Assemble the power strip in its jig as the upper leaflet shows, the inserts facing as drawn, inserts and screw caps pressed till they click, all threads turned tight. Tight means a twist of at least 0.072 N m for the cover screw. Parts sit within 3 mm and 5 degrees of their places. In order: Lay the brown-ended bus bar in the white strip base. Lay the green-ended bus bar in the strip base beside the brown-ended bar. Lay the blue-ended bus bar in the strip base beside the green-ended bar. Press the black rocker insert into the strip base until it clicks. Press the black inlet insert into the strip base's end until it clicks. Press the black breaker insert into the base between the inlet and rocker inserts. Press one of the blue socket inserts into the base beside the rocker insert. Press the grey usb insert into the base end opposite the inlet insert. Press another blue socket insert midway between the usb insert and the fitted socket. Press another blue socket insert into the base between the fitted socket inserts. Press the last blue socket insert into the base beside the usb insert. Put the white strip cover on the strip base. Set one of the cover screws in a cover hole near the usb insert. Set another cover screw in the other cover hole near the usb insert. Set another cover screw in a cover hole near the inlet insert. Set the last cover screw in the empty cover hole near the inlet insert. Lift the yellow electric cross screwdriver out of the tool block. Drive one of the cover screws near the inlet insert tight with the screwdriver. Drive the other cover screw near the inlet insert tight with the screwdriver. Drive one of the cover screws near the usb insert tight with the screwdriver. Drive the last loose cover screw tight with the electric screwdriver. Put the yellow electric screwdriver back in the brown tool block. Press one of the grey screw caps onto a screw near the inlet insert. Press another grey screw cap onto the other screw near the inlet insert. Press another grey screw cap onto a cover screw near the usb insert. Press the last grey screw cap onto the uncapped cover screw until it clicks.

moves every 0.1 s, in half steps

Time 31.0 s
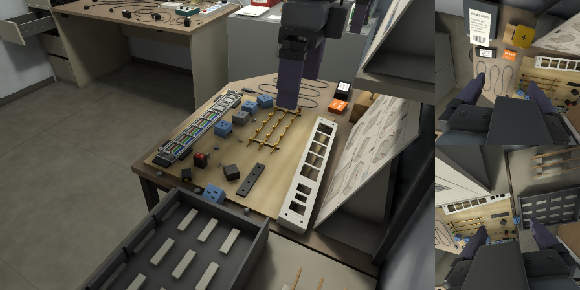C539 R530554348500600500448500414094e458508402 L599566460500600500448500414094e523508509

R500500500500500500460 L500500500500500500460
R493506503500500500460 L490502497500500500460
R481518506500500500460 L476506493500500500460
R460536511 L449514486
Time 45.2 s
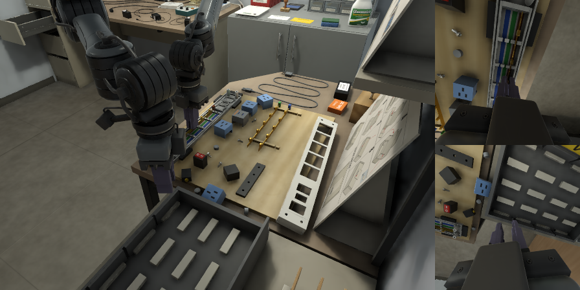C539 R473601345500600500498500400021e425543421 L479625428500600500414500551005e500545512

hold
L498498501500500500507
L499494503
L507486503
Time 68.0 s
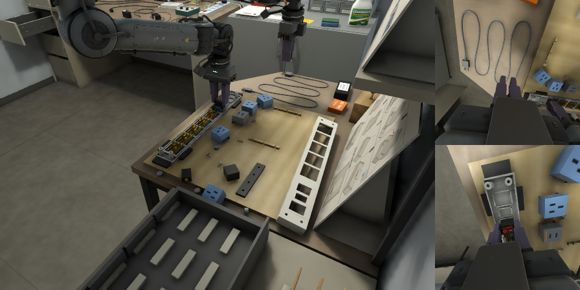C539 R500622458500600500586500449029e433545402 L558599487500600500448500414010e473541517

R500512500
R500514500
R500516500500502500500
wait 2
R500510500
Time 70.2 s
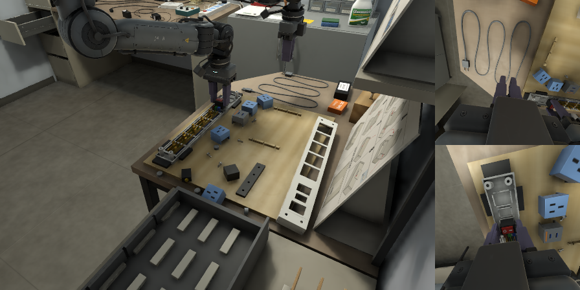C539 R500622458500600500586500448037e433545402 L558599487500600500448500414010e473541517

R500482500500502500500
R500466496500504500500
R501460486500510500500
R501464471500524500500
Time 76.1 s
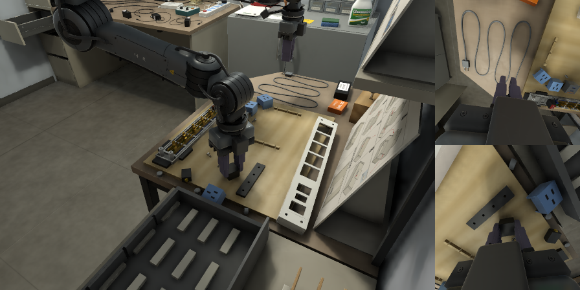C539 R506626379500600500412500452031e427544413 L558599487500600500448500414010e473541517

hold
R500500500500500500510
R500500500500500500508
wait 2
R500496500500500500509
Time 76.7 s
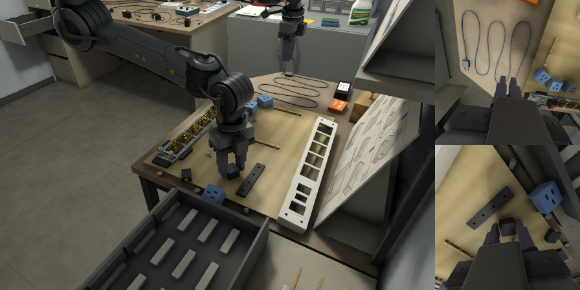C539 R506626379500600500413500452039e427544413 L558599487500600500448500414010e473541517

R500488500
R500478500500494500500
R500470500500486500500
R500470500500470500500
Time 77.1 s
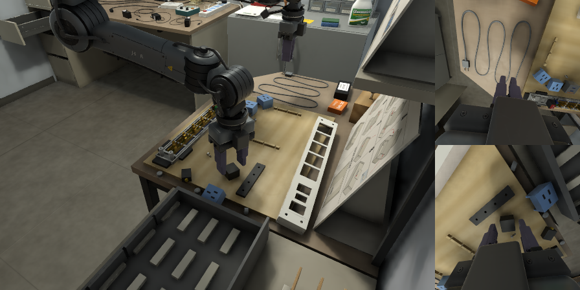C539 R506621379500600500415500447048e425544412 L558599487500600500448500414010e473541517

R498478501500452500500
R498488504500440500500
R498494504500434500500
R498496504500430500500
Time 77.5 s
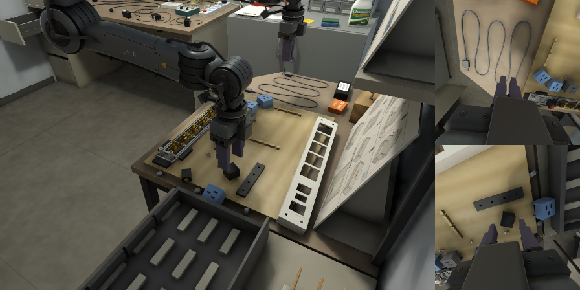C539 R506618380500600500445500417048e422544409 L558599487500600500448500414010e473541517

R498496504500428500500
R498498504500428500500
R499498503500430500500
R499496503502430499500
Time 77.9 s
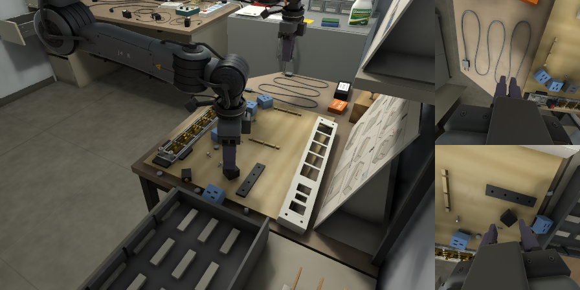C539 R505617381500600499497499400048e420544406 L558599487500600500448500414010e473541517

R499496503502430499500
R498498504500430500500
R498498504500430500500
R498498504500430500500
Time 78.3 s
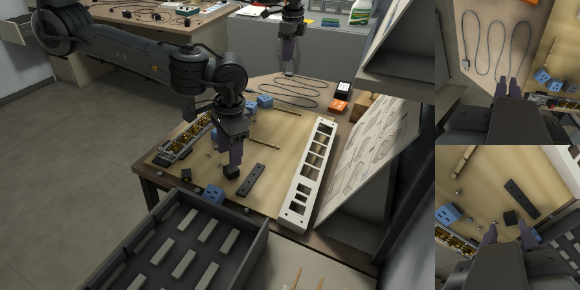C539 R505616381500600500549500413048e420544405 L558599487500600500448500414010e473541517

R497500507500430500500
R497500507500430500500
R496500505500428500500
R497500502497430502500
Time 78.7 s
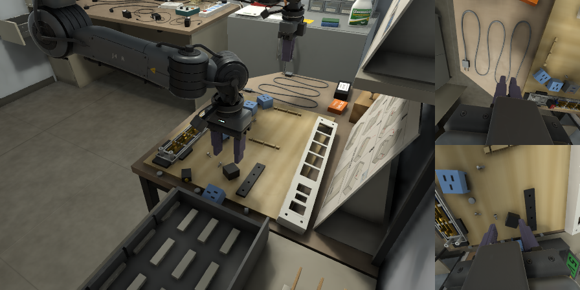C539 R504616383501600500584499446048e420544401 L558599487500600500448500414010e473541517

R497500502493434504500
R500500500481440504500
R503500498470448504500
R501500495464456503500
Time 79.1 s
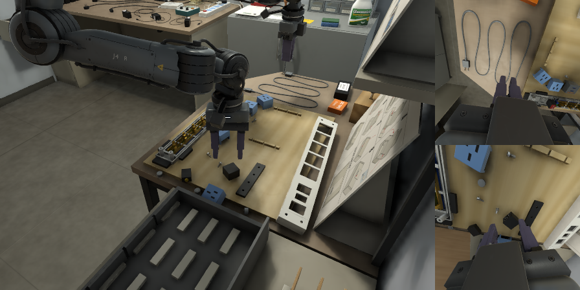C539 R504616383500599485600500497048e420541384 L558599487500600500448500414010e473541517

R500502496466466497500
R500502496467472496500
R501502497469474495500
R502500499470474492500
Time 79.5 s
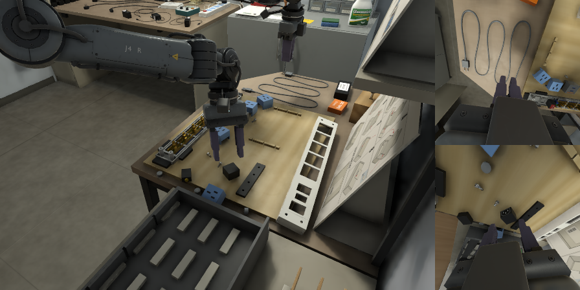C539 R504616381509592461598499520048e430532360 L558599487500600500448500414010e473541517

R499500498470474493500
R499502498472476491500
R501506502472476491500
R503508501470474490500
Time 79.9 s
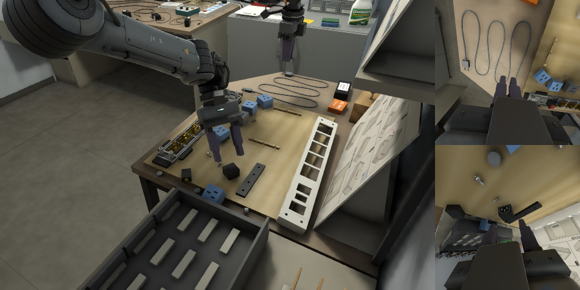C539 R505617381524579444592499538048e449523350 L558599487500600500448500414010e473541517

R502512499478478490500
R501512497487488494500
R497510499495494499500
hold
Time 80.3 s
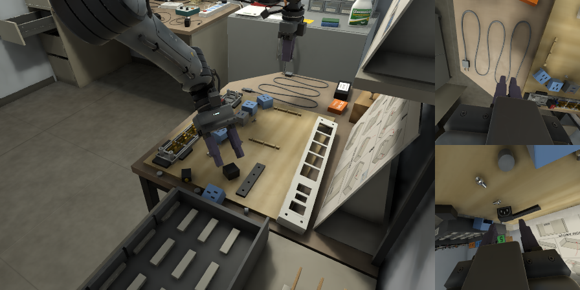C539 R505619380535571438588500548048e462519352 L558599487500600500448500414010e473541517

hold
hold
hold
R499506503
R499512503
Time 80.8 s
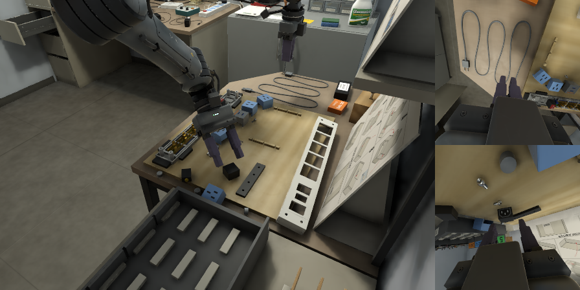C539 R505619380534571438587500548048e462520352 L558599487500600500448500414010e473541517

R499518503
R498524501
R498524501
R498522501
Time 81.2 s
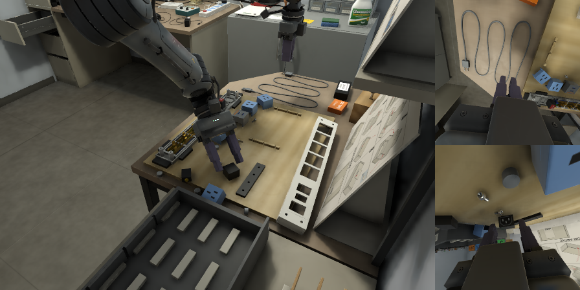C539 R505624381534571438587500548048e463521355 L558599487500600500448500414010e473541517

R498516501
R500510500501500502460
R500504500500500500460
R500500500500500500460
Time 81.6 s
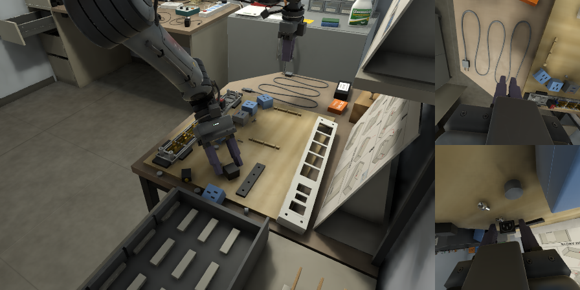C539 R505627381534571438587500548045e463522356 L558599487500600500448500414010e473541517

R500500500500500500460
R500500500500500500468
hold
hold
hold
